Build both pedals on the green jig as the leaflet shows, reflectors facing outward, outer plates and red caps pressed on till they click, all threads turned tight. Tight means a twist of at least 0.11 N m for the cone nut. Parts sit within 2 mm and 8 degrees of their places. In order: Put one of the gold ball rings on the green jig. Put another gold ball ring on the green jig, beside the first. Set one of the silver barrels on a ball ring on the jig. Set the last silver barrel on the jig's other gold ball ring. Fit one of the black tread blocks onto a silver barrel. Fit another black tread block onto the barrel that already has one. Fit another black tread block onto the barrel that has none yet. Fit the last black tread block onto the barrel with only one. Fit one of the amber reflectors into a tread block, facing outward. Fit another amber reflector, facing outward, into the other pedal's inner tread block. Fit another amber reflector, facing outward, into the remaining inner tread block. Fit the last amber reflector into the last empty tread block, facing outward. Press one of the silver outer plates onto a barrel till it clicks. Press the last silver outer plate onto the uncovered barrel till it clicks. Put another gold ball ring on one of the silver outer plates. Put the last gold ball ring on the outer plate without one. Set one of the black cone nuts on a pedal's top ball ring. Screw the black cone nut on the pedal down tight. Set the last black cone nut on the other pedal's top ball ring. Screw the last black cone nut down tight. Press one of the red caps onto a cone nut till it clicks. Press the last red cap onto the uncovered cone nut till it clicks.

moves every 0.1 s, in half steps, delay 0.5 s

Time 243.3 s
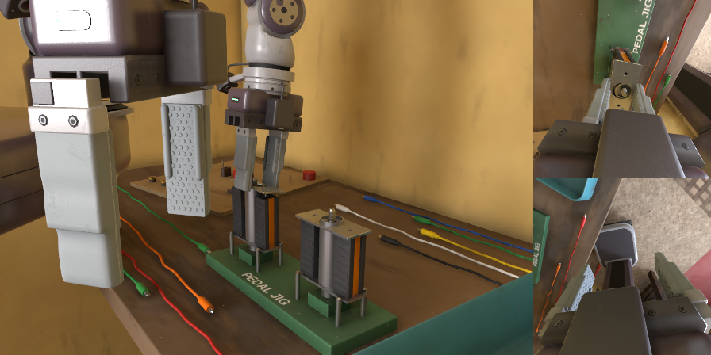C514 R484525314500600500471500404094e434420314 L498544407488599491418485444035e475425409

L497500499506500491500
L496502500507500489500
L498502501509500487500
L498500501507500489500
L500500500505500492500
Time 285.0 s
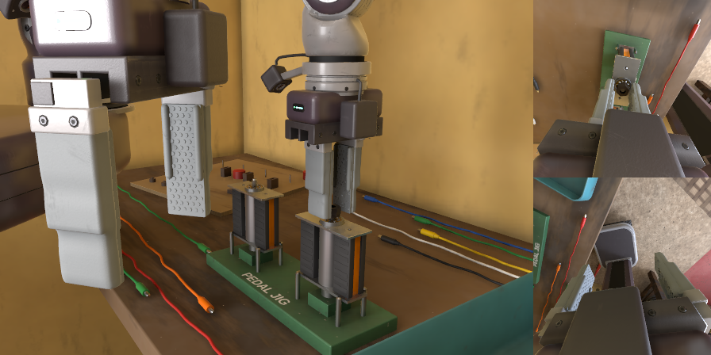C514 R484525314500600500471500404094e434420314 L520541373501600501423501436025e481429388

L497498499499388498500
L498498501500388500500
L498498501500390500500
L498498501500388500500
L497498499500388500500
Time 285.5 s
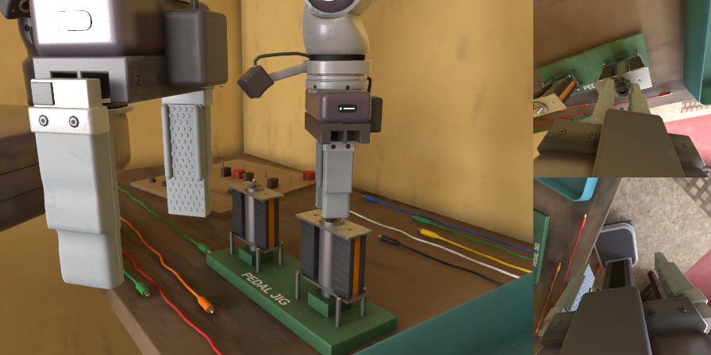C514 R484525314500600500471500404094e434420314 L520541373500600501519501402025e481428388

L499498498500390500500
L498498501500410500500
L498498501500442500500
L498498501502470499475
hold
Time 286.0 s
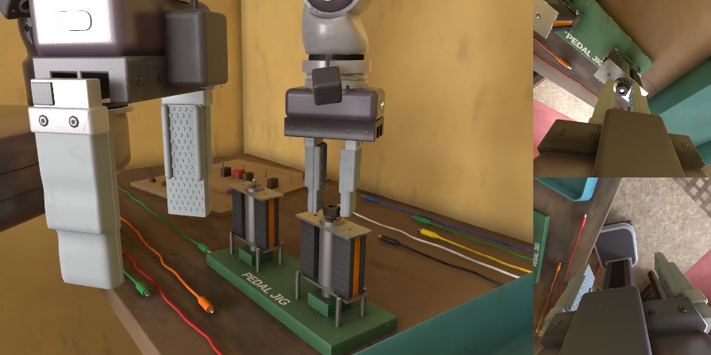C514 R484525314500600500471500404094e434420314 L520541373500600500595500470025e481428388

hold
hold
hold
hold
hold
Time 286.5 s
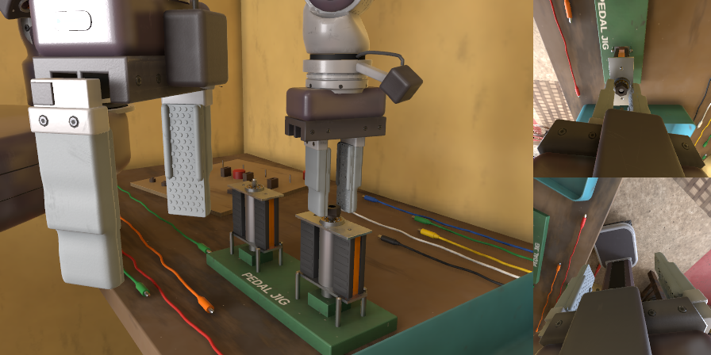C514 R484525314500600500471500404094e434420314 L520541373500600501592500539025e481428388

hold
L498498501499526498500
L498498501499572498500
L498498501500602500500
L498498501500612500500
L498498501500614500500
